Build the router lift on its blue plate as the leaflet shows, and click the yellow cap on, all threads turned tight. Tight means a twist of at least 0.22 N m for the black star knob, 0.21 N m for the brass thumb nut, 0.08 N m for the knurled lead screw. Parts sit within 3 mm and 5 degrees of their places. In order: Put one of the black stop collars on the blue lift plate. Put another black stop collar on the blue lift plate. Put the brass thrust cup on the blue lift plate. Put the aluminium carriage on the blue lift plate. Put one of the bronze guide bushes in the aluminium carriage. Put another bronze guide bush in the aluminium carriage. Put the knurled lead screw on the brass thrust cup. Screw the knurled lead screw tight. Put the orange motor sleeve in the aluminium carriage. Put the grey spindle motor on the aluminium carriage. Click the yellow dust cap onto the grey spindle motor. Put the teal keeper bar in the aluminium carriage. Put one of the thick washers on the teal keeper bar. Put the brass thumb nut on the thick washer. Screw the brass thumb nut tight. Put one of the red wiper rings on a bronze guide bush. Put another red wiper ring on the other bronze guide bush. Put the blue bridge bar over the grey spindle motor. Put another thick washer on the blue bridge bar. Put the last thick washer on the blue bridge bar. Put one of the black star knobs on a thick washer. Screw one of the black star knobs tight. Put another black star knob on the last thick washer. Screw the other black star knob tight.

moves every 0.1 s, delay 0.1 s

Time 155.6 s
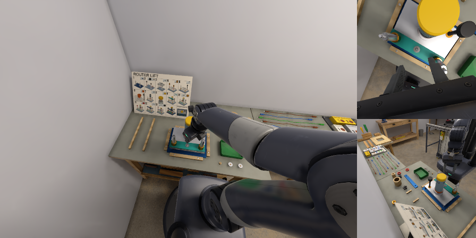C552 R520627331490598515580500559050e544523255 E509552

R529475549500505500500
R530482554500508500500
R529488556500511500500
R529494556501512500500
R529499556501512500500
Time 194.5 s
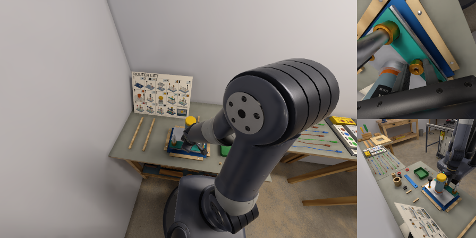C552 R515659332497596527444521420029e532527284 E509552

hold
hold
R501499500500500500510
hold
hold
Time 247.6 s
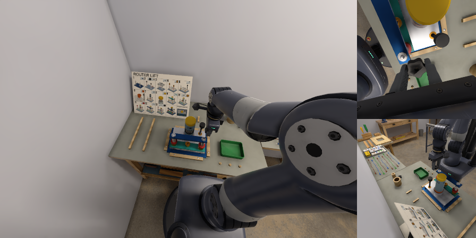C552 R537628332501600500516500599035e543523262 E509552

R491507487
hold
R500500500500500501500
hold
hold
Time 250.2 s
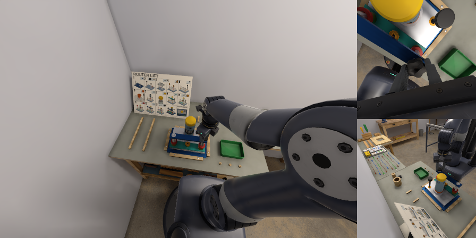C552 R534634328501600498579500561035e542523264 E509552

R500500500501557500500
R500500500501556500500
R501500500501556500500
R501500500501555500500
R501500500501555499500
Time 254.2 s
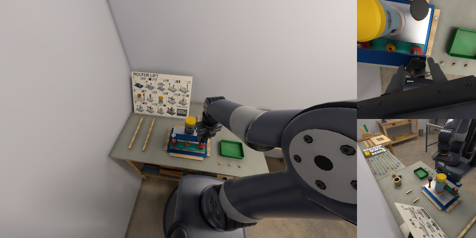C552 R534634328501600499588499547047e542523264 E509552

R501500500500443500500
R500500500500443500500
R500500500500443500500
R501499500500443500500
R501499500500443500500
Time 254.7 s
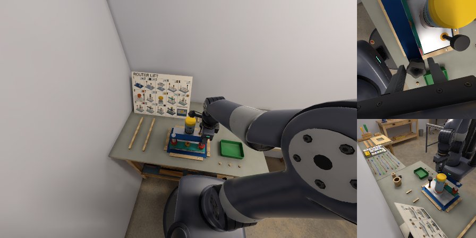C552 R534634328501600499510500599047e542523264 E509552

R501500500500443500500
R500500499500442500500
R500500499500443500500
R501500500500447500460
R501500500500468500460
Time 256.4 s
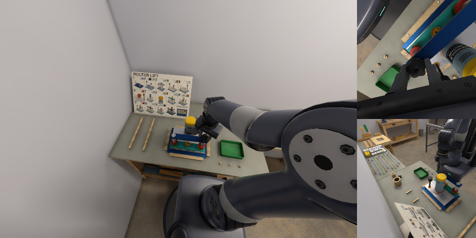C552 R534634328501600499436501576035e542523264 E509552

R500500499500557500500
R500500500500557500500
R500500500500557500500
R500500500501556500500
R500500500500557500500
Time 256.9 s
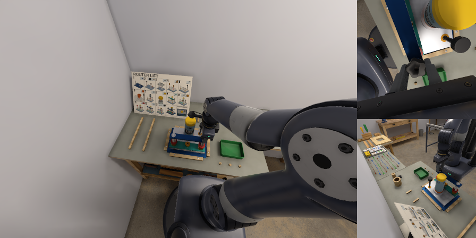C552 R534634328501600499527501596035e542523264 E509552

R500500500500558500500
R500500500501558500500
R501500500500558500500
R501500500500557500500
R501500500500556500500
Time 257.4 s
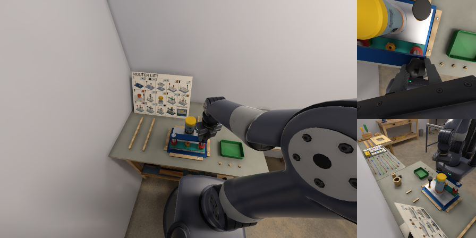C552 R534634328500600499600500510035e542523264 E509552

R501500500500557500500
R501500500500557500500
R501500500500558500500
R501500500500556500500
R501500500500556500500
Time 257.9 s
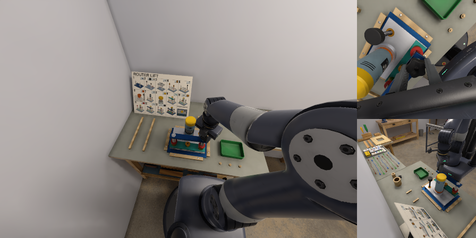C552 R534634328500600500564500423035e542523264 E509552

R501500500500557500500
R501500500500557500500
R501500500500557500500
R501500500500557500500
R501500500500558500500
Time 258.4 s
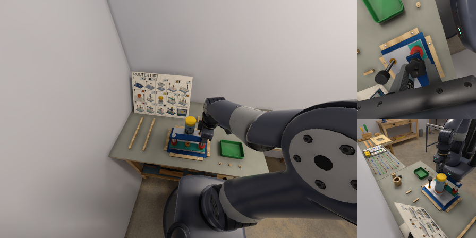C552 R534634329501600500452500412035e542523264 E509552

R501500499500558500500
R501500499500553500500
R501500499500533500500
hold
hold
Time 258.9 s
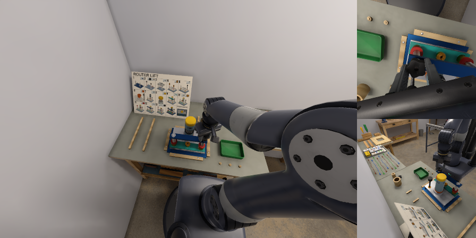C552 R534634328501600500406501467035e542523264 E509552

hold
R501500499500500500512
hold
hold
hold
R500499500500487500500
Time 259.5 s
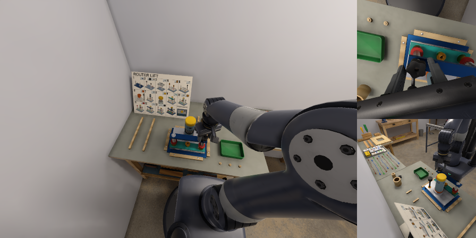C552 R534634328501600500406501467047e542523264 E509552

R500499500500464500500
R501500500500448500500
R501500500500444500500
R501500500499444500500
R500499500499443500500
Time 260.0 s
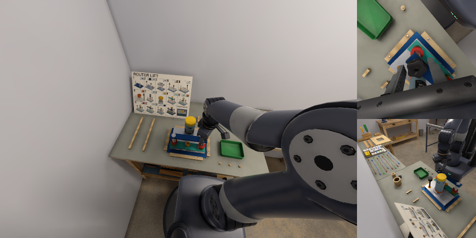C552 R534634328501600500457500410047e542523264 E509552

R500500500500442500500
R500500500500443501500
R501500500500443500500
R501500500500443500500
R500499499500443500500
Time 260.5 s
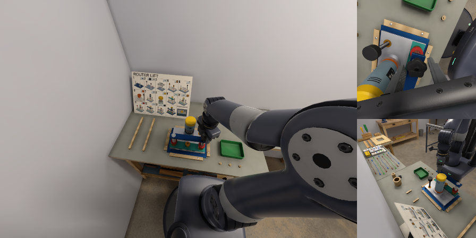C552 R534634329501600500551499414047e542523264 E509552

R501499499500443500500
R501500500500443500500
R501500500500443500500
R500500500500443500500
R500500500500442500500
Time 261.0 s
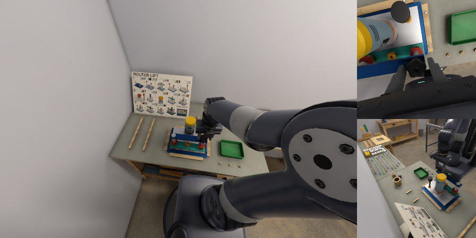C552 R534634328501600500600499505047e542523264 E509552

R500500500500443500500
R501499499500443500500
R501499499500443500500
R501500500500443500500
R500500500500442500500
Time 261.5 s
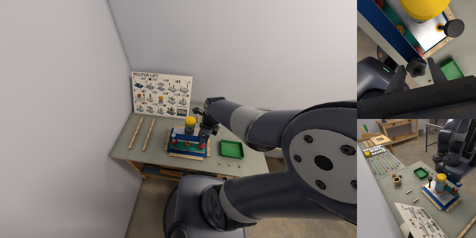C552 R534634328500600500542500591047e542523264 E509552

R500500500500443500500
R501500500500443500500
R501500500500443500500
R501500500500443500500
R500500500501444500500
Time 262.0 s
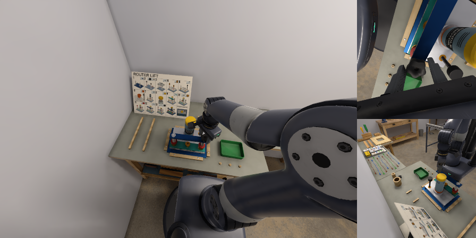C552 R534634328501600499438501579047e542523264 E509552

R500499500501456500460
R501499499500478500460
R501500499500495500460
R501500500500500500464
hold
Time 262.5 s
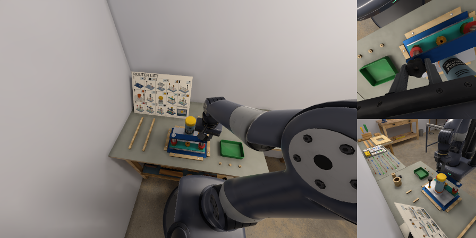C552 R534634328501600500404501528036e542523264 E509552

hold
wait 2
R501500500500524500500
R501500500500549500500
R501500500500556500500
R501500500500556500500
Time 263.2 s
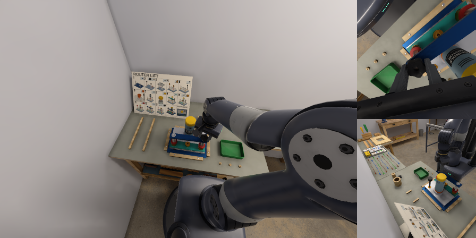C552 R534634328501600500428501569035e542523264 E509552

R501500500500557500500
R501500500500557500500
R501500500500557500500
R501500500500557500500
R501500500500557500500
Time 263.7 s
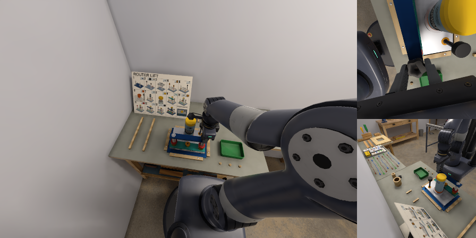C552 R534634328501600499516500599035e542523264 E509552

R501500500500557500500
R501500500500558500500
R501500500500557500500
R501500500500557500500
R501500500500557500500
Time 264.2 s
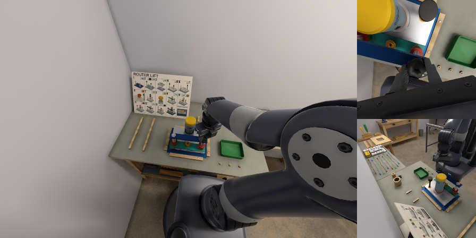C552 R534634328501600499595500531035e542523264 E509552

R501500500500558500500
R501500500500557500500
R501500500500557500500
R501500500500557500500
R501500500500558500500
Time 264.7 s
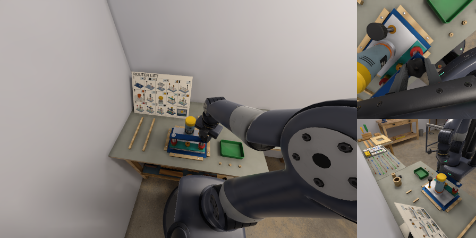C552 R534634328500600499564499423035e542523264 E509552

R501500500500558500500
R501500500500557500500
R501500500500557500500
R501500500500558500500
R501500500500557500500
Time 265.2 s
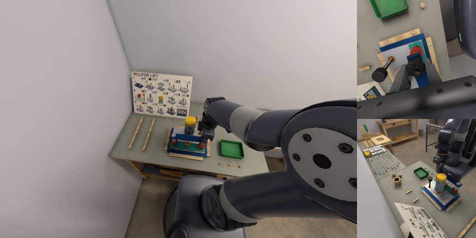C552 R534635328501600500462500408035e542523264 E509552

R501500500500557500500
R501500500500553500500
R501500500500534500500
hold
hold
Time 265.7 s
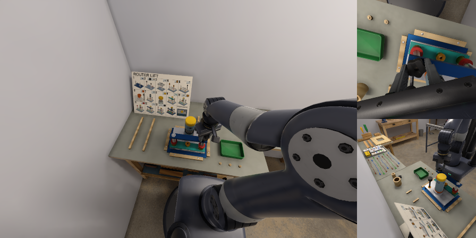C552 R534635328501600500406501465035e542523264 E509552

R501500500500500500500
R501500500500500500512
hold
hold
hold
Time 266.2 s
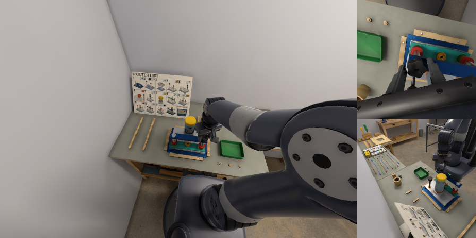C552 R534635329501600500406501467047e542523264 E509552

R500500499500496500500
R500500499500476500500
R501500500500455500500
R501500500500445500500
R500500500500443500500
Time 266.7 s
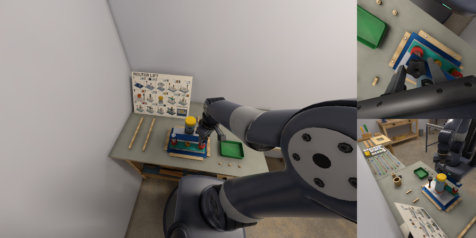C552 R534635328501600500431500428047e542523264 E509552

R500499499500443500500
R501499500500442500500
R501500500500442500500
R500500500500444500500
R500500499500443500500
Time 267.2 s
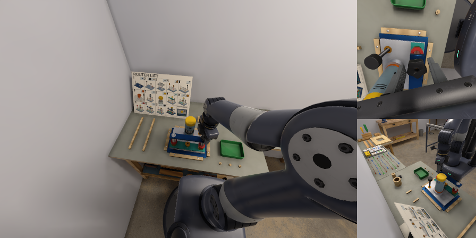C552 R534635328501600500542500409047e542523264 E509552

R501500499500443500500
R501500500500443500500
R501499500500443500500
R500499500500443500500
R500500500500443500500
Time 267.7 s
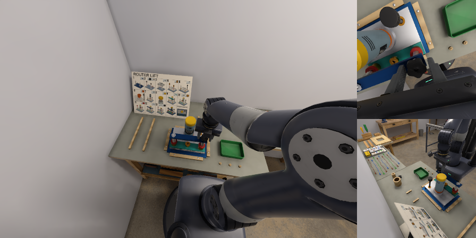C552 R534635328500600500600500494047e542523264 E509552

R501500500500443500500
R501500500500442500500
R500500500500443499500
R500500499500443499500
R501500499500443500500
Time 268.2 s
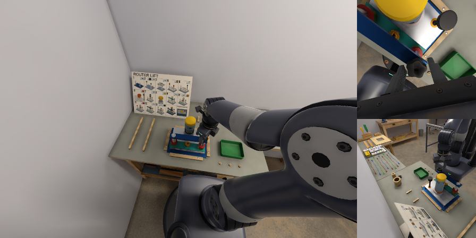C552 R534635328501600500560500580047e542523264 E509552

R501500500500443500500
R501499500500443500500
R500499500500442500500
R500500500500443500500
R501500500500443500500
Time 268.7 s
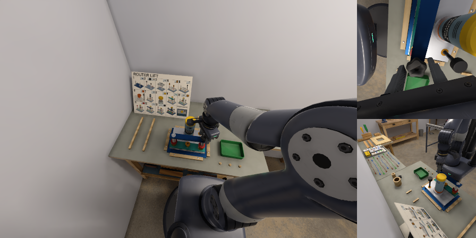C552 R534635328501600500448501585047e542523264 E509552

R501500500500443500500
R500500499500447500460
R500500499500466500460
R501499500500488500460
R501499500500498500463
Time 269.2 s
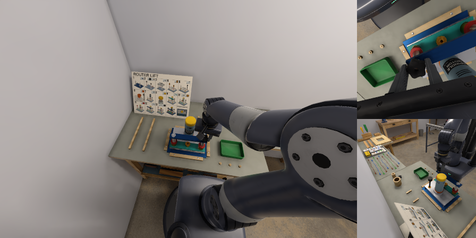C552 R534635328501600499404501528036e542523264 E509552

hold
hold
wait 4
R502499500500525500500
R502499500500549500500
R502499500500556500500
